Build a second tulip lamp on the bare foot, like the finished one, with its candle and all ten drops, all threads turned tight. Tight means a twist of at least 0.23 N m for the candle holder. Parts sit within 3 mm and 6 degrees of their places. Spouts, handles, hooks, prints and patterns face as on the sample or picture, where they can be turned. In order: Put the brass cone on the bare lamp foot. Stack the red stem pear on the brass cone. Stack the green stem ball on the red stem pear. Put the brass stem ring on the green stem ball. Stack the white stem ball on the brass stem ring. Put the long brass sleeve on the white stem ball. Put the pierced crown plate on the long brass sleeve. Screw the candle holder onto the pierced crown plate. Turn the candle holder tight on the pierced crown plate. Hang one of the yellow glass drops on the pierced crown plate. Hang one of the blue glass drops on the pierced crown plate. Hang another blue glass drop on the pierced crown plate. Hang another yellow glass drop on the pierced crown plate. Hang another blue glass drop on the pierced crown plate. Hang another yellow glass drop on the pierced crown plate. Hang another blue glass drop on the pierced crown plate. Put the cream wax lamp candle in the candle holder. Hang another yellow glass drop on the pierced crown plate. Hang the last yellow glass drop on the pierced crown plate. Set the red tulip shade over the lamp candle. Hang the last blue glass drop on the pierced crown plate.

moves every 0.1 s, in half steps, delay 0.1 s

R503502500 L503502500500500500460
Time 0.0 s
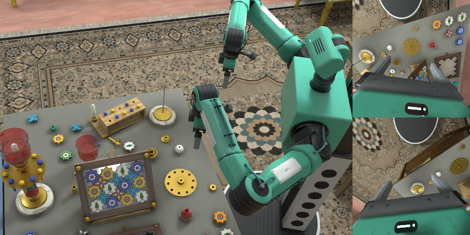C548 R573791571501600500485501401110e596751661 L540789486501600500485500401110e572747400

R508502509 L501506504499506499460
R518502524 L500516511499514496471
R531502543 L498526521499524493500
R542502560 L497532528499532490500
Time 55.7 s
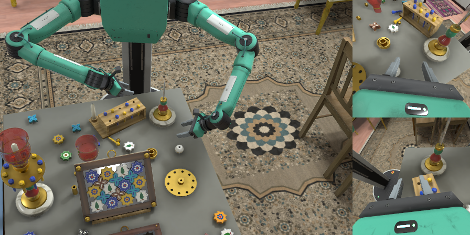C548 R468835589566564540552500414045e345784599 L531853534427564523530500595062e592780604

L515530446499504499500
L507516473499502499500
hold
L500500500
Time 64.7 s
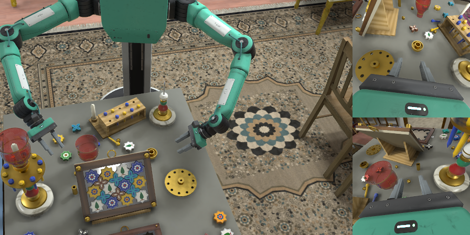C548 R402840491561556444432500427042e336787607 L526850514426564482476500597049e593777605

R550560420 L521528432500462500500
R562558429499504501500 L521530432500462500500
R557548444 L521528432497462500500
R543534461 L520528435497462500500
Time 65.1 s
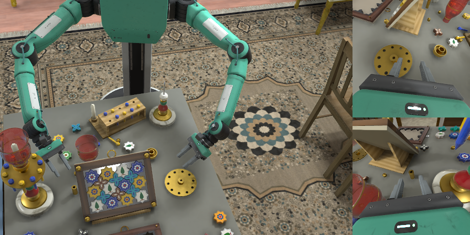C548 R412852475558556441429500430042e355797595 L531857498433564462450499586049e589782602

R523518483 L516520445500468500500e465508476
R509506497 L510516459500476500500
L506506477499486499500
L503504494
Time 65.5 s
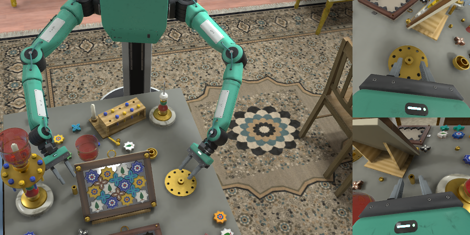C548 R415854472558556441429500430042e360799593 L534861489441564450435499576049e584784598

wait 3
L497500503
hold
hold
R507512493
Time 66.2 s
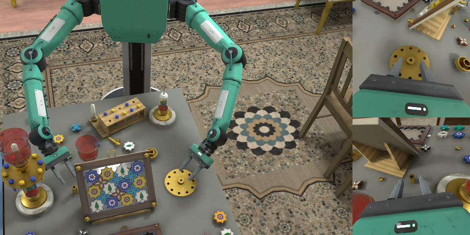C548 R416854472558556441429500430042e360799592 L534861489442564450435500576049e584784598

R516524485
R523534480
R519532479500500500492
R513530487
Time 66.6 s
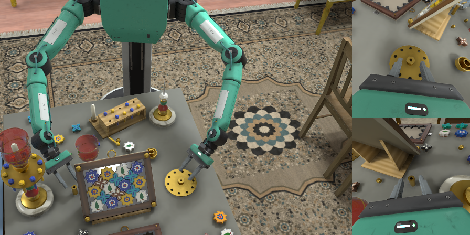C548 R419859468558556441429500430042e371804589 L534861489442564450435500576049e583784598

R506526497500502500496
R500514500
hold
R499500504
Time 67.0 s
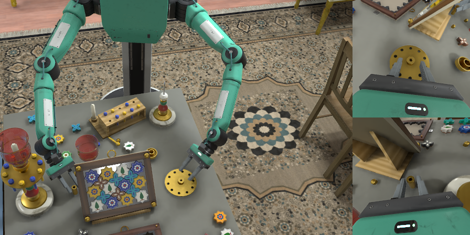C548 R420864467558556441428500430030e375807588 L534861489442564450435500576049e584784598

R499500504500500500492
hold
R499500504499500499492
R499500504
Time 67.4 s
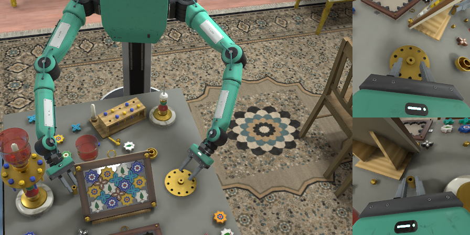C548 R421864467558556441428500430020e375807589 L534861489442564450435500576049e584784598

R497498503
R500488503
R499476504500500500492
R490462515500498500500
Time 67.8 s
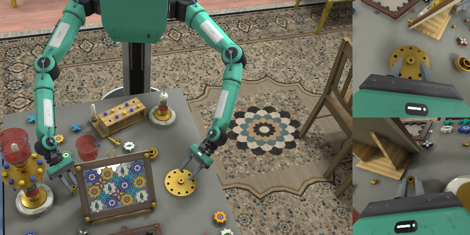C548 R421862467558556441428500430020e373805589 L534861489442564450435500576049e584784598

R478454529
R457460553499496499500
R443472576497494497500e392470547
R433476586497492497500
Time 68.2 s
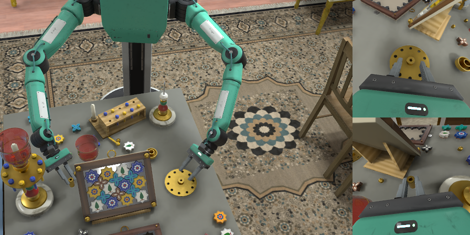C548 R414854475559555441430500429020e353798596 L534861489442564450435500576049e584784598

R435472588499490499500
R448456581499484499500
R462438573499476499500
R488422554500468500500
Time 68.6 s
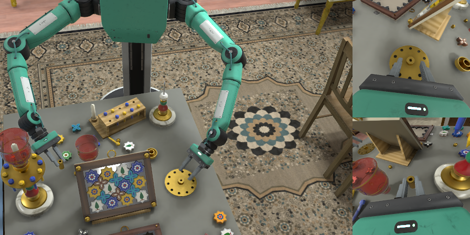C548 R402846492565554446436500423020e335793609 L534860489442564450435500576049e584784598

R510412538501462501500
R532410536500460500500
R548416543500462500500
R562434554500468500500
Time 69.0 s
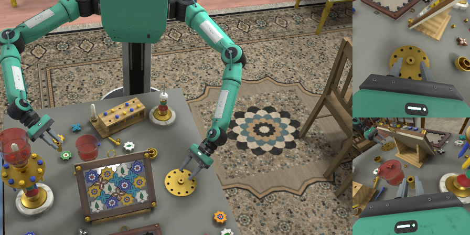C548 R407826502577555468462500408020e334787609 L534861489442564450435500576049e583784598

R574452564500474500500e503470494
R580468570500480500500
R581474572500482500500
R583478573500482500500
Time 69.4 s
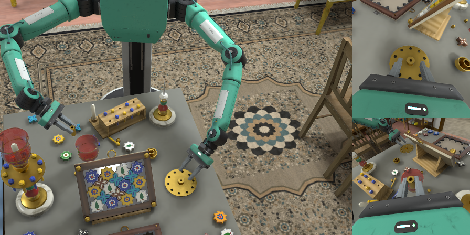C548 R421818514581555479476500403020e333783609 L534861489442564450435500576049e583784598

R584476572500482500500
R583478573500482500500
R583478573500484500500
R581478572500484500500e517478483 Le496500496
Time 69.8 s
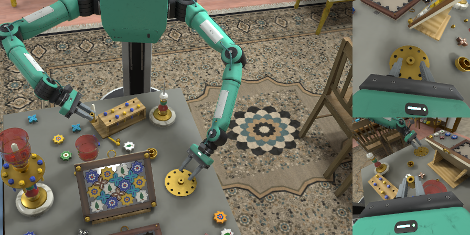C548 R439814530583555490488500401020e335780608 L534861489442564450435500576049e583784598

R581478574500482500500
R581478574500482500500
R583476573500484500500
R580478573500484500500
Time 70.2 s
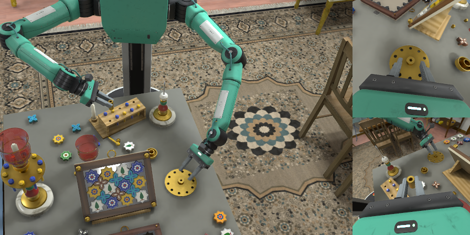C548 R460808547583556501502500400020e339776603 L534861489442564450435500576049e583784598

R578480572500482500500
R580478573500482500500e544476468
R578478572500484500500e547476468
R580478573500484500500e550478468
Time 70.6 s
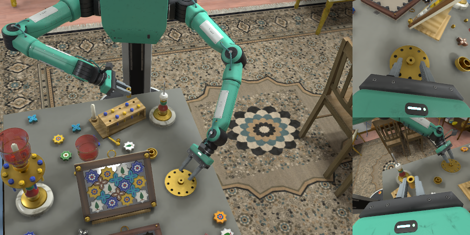C548 R475804560582556511513500401020e348771597 L534861489442564450435500576049e583783598

R576480569500484500500e555478468
R562482557500486500500e546480475
R543488541501490499500e536488482
R521492524e518498490
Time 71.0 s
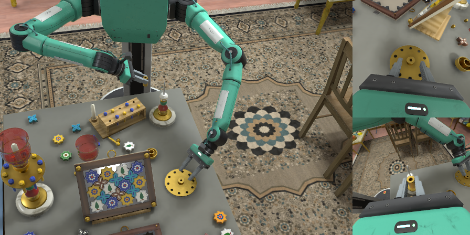C548 R491799574580556520524500403020e358767592 L534861489442564450435500576049e583784598

Re506498497
hold
hold
hold
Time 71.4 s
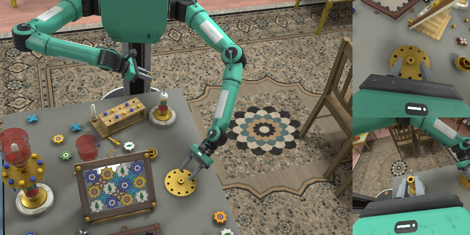C548 R492799575580556521525500403020e358767591 L534861489442564450435500576049e583784598

L499500501
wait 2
R518500507
R539502515
R555502519
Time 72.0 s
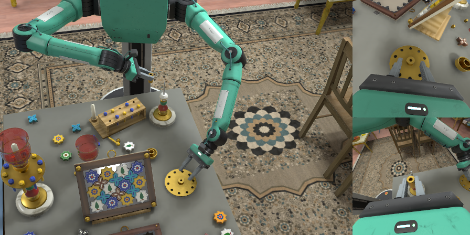C548 R496799576580556521525500403020e362766590 L534861489442564450435500576049e583784598

R556500518
R552500516
R544502513
R524510510
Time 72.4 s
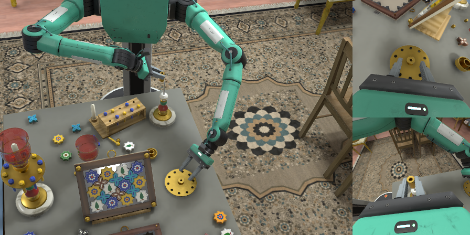C548 R508799579580556521525500403020e372764586 L534861489442564450435500576049e583784598

R507516504
R497520503
R497526503
R497540503
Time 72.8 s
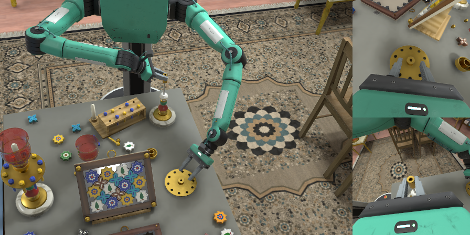C548 R509804579580556521525500403020e373766585 L534861489442564450435500576049e583784598

R499558501
R499568501
R499570501
R499556501e506526497
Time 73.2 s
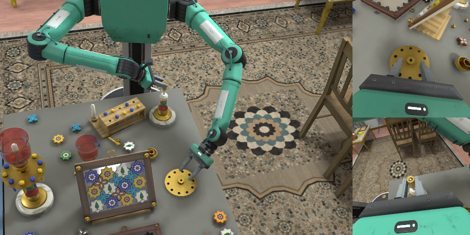C548 R509819579580556521525500403020e374774584 L534861489442564450435500576049e583784598

R497540500500500500514
hold
hold
hold
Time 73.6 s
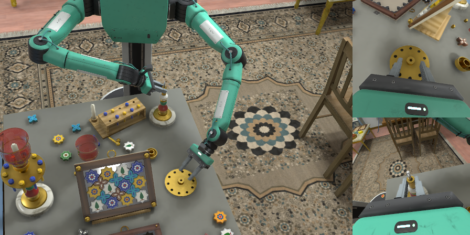C548 R509822579580556521525500403020e374776584 L534861489442564450435500576049e583784598

hold
hold
hold
R499500504
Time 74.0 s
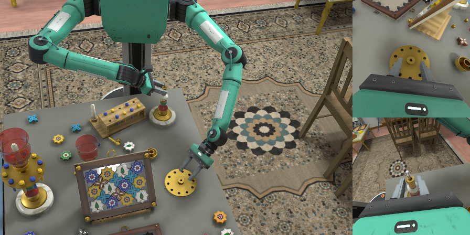C548 R509822579580556521525501403034e374776584 L534861489442564450435500576049e583784598

hold
hold
hold
R492494500 L490508496
R482488498 L482518490
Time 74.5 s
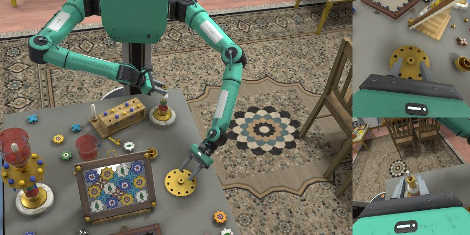C548 R509822579580556521525501403034e374776584 L534861488442564450435500576049e583784597

R470482495 L478524486
R463480494499500501500 L480524486500498500487
R449490494497496506500 L486524491
R436508495496494510500 L492520497499500499462
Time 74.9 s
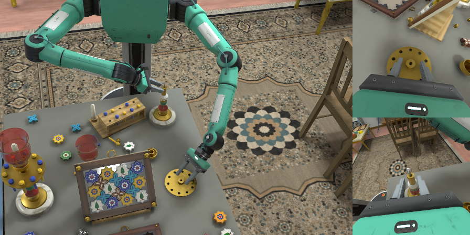C548 R503818578580557521525500403034e367775587 L530866485442564450434499575036e577789595

R428544498494490520500 L496512501
R428578501491486528500 L497508503500500500500
R429592499488484531500e493484504
R431590501488484531500e499486501
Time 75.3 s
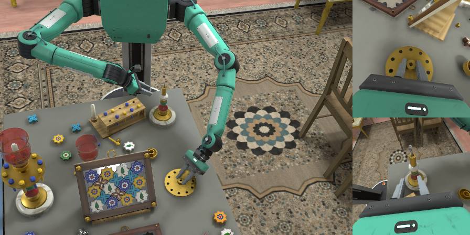C548 R488829577568570524533500406034e362773589 L530867485442564450434500575027e577790595

R442572501490488527500e499488501
R456556501493492518500e500492500
R476530501496494510500e500494500
R490510501499498504500e504494499 L499506501
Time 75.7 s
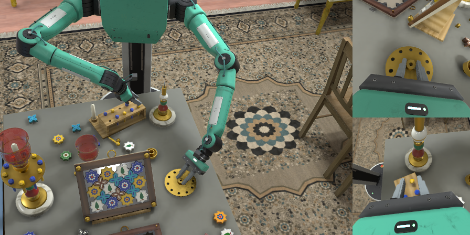C548 R477843577554581524541500409034e361772589 L530867485442564450434500575027e576790595

Re504500499 L500496503
L499482504
L494458514500504497500
L488438528499512499500
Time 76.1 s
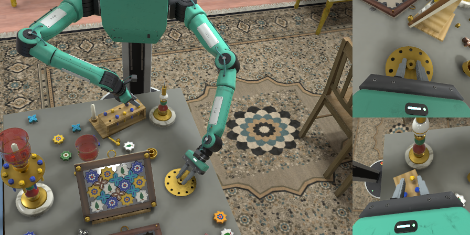C548 R476844577552582524541500409034e361772589 L529865485442564450435499576027e578786595

L481434555500524500500
L475438578501534499500
L471440587501538499500
L468438590501538499500e532450524
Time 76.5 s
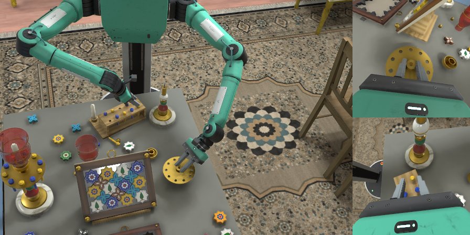C548 R476843577552582524541500409034e361772589 L525850500433566465453500588027e587776601

L467436592501540499500e528450526
L467434592499540499500e525456523
L467432592500538500500e522458523
L464428592500536500500e521454527
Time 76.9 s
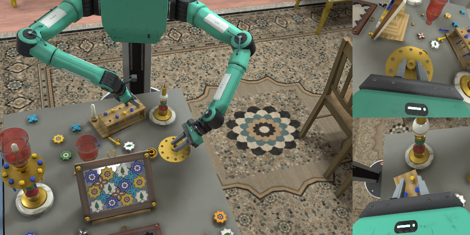C548 R476843577552582524541500409034e361772589 L519839516427566482476500597027e594766607

L464426589500532500500e517458523
L462424587500530500500e515458524
L461422583500528503500e512458524
L460420582500526503500
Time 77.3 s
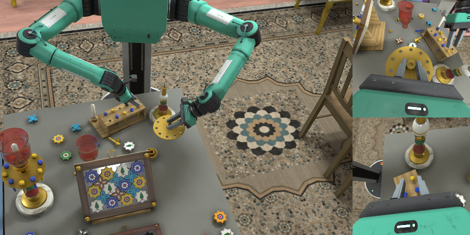C548 R476843577552582524541500409034e361772589 L511823535425566499499500600027e598756612

L461420580500524503500
L461422577500522503500
L468436562501518504500
L475452546501514501500
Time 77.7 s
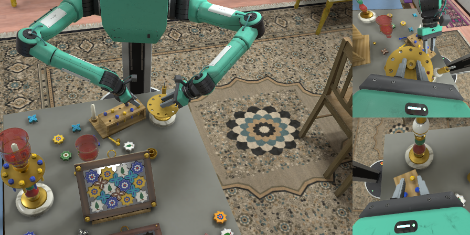C548 R476843577552582524541500409034e361772589 L504807551425565511515501599027e600750617

L486474525501508501500
hold
hold
hold
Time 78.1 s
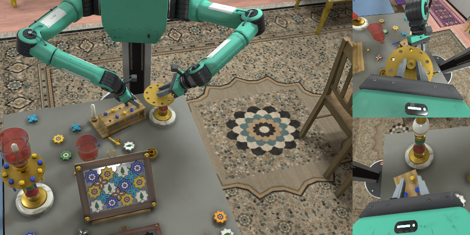C548 R476843577552582524541500409034e361772589 L501802555425564516520500598027e600749618

L497498503
Le494492497
hold
hold
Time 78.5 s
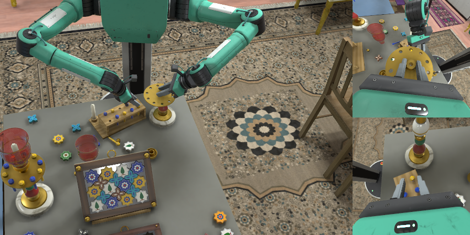C548 R476843577552582524541500409034e361772589 L501802555425564516520500598027e600748618

hold
L503498523
L507498544
L509498561
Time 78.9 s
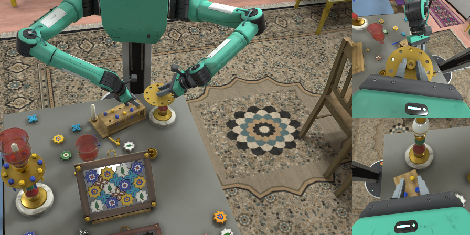C548 R476843577552582524541500409034e361772589 L502802557425564515520500598027e602748620

L512500567e529494541
L511500565
L511498565500500500500
L509498561
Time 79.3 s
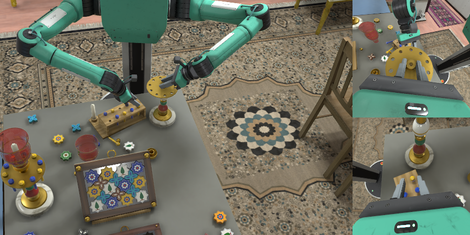C548 R476843577552582524541500409034e361772589 L504802571425564515520500598027e609748630

L508500551
L504506530
L500514511
L497518503
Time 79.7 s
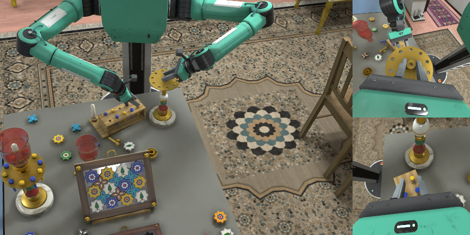C548 R476843577552582524541500409034e361772589 L506803579425564515520500598027e613750635

L499520501
L499520501
L499520501e497500494
L497522503e496500493
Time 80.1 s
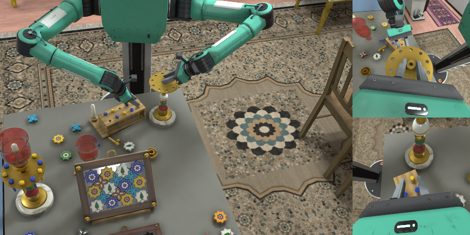C548 R476843577552582524541500409034e361772589 L506807579425564515520500598027e613751634

L497524503e496502493
L499524501
L497524503500500500513
hold
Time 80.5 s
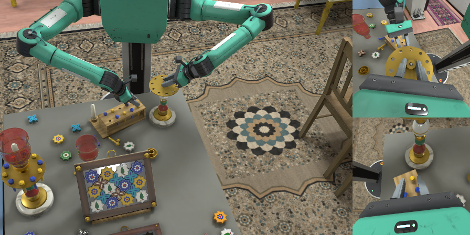C548 R476843577552582524541500409034e361772589 L506813579425564515520500598031e612753633

hold
L499500501
hold
hold
hold
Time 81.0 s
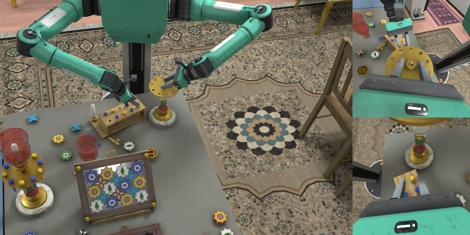C548 R476843577552582524541500409034e361772589 L506813579425564515520500598040e612753632

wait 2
L497492503
L499480504
L500468503
L500460500500498500500
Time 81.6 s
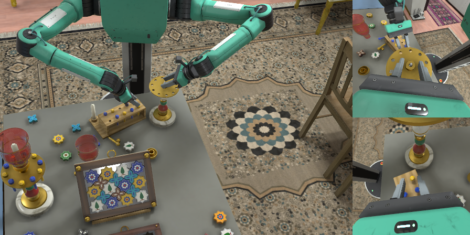C548 R476843577552582524541500409034e361772589 L506809579425564515520500598040e613752634

L503456492500492497500
L510460482499484493500
L520478469499474490500e507492516
L526500461499468490500
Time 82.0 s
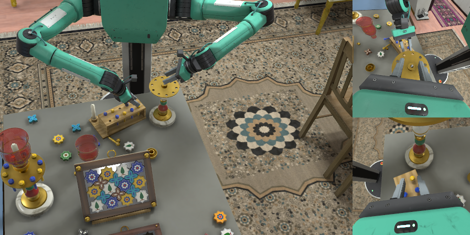C548 R476843577553582524541500409034e361772589 L510802574427568504505500600040e614749637

L532510455500464489500e506500511
L532512455500464486500e503498509
L530508456500464486500e501500504
L530508456502464487535e500498500
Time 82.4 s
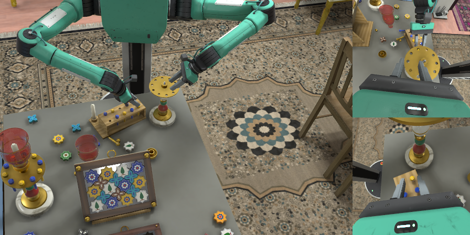C548 R476843577552582524541500409034e361772589 L517804564435575486479500598040e615749639

L530510456503464489500e499500496
R499502501 L532512458504464487500e496496493
L532512458504464487500e493496490
L532510458504464487500e490492487
